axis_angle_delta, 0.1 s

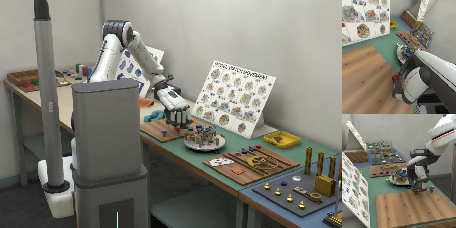R 386 -474 34, 0 0 -100, -89 -46 0, 8, tips 24 46 154, 25 88 157, 9 62 105, -14 57 94, -30 55 85. Base. Camera -1591 372 872, 87 -36 -34, -38 -92 0

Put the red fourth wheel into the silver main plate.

position: 0.0 0.0 -0.2; rotation: -0.29 0.89 0.37 0.3; gripper: 0.8; thumb: 0.0 0.0 0.0; index: 0.0 0.0 0.0; middle: 0.0 0.0 0.0; ring: 0.0 -0.1 0.0; little: 0.0 0.0 0.0
base: 0.0 0.0 0.0
